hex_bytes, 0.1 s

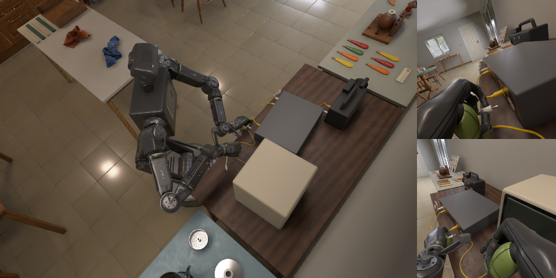R -37 1292 674, 4 82 57, 100 0 -8, 0, tips 21 44 80, 17 48 124, 6 44 75, -10 41 66, -22 39 60. L 57 1454 864, 47 88 6, -55 35 -76, 0, tips 15 -36 105, 20 -56 108, 7 -45 63, -10 -44 55, -22 -42 50. Base. Camera 1501, -12 87 48, 99 14 0

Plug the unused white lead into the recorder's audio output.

87A84B7EB7F77D17FAFFF8008008008008008008008008008008008008008008007F780B84280B7F37E9FFF800800800800800800800800800800800800800800800800800800
